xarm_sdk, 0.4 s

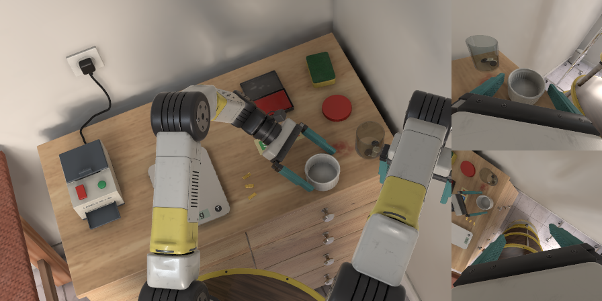R 467 -213 381, 0 0 -100, 0 -100 0, 110. L 600 42 40, -11 -88 -47, -99 12 0, 110. Camera -168 -282 1653, 39 31 -87, 41 -90 -13
right.set_servo_cartesian([466.6, -213.2, 381.3, -180.0, 0.1, 0.0])
right.set_gripper_position(850)
left.set_servo_cartesian([599.6, 42.0, 40.1, 179.6, -62.0, -96.4])
left.set_gripper_position(849)

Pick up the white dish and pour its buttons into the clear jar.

right.set_servo_cartesian([466.5, -213.3, 381.3, -180.0, 0.1, 0.0])
left.set_servo_cartesian([604.0, 79.3, 94.7, 179.7, -62.0, -96.5])
